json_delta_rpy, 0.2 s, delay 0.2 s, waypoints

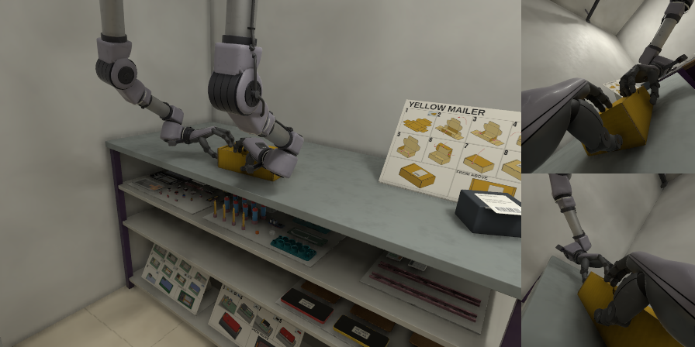R 311 14 57, 27 72 -64, 30 57 77, 52, tips 15 13 124, 24 80 125, 5 80 126, -14 81 122, -35 81 109. L 354 124 56, 26 -73 -64, -30 57 -77, 52, tips 15 -14 124, 23 -80 125, 5 -82 125, -14 -81 121, -35 -81 110. Base. Camera -555 -666 406, 77 53 -34, 58 -82 3

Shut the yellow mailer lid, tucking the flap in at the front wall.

{"right": {"position": {"x": -9.9, "y": -9.7, "z": 19.5}, "rotation": {"roll": -0.2, "pitch": 0.1, "yaw": 0.0}, "grip": 0.48, "thumb": {"thumb_x": 0.0, "thumb_y": 5.5, "thumb_z": 0.0}, "index": {"index_x": -0.5, "index_y": -5.0, "index_z": 0.0}, "middle": {"middle_x": 0.0, "middle_y": -0.2, "middle_z": 0.1}, "ring": {"ring_x": 0.5, "ring_y": -5.5, "ring_z": 0.0}, "little": {"little_x": 1.0, "little_y": -4.5, "little_z": 0.0}}, "left": {"position": {"x": -3.3, "y": 10.3, "z": 14.4}, "rotation": {"roll": 0.2, "pitch": 0.2, "yaw": -0.1}, "grip": 0.61, "thumb": {"thumb_x": 0.0, "thumb_y": 6.0, "thumb_z": 0.0}, "index": {"index_x": 0.5, "index_y": -5.5, "index_z": 0.0}, "middle": {"middle_x": 0.0, "middle_y": -3.0, "middle_z": 0.0}, "ring": {"ring_x": -0.5, "ring_y": -5.6, "ring_z": 1.0}, "little": {"little_x": -1.0, "little_y": -5.0, "little_z": 0.0}}, "base": {"forward": -0.3, "left": -0.3, "turn_left": 0.0}}
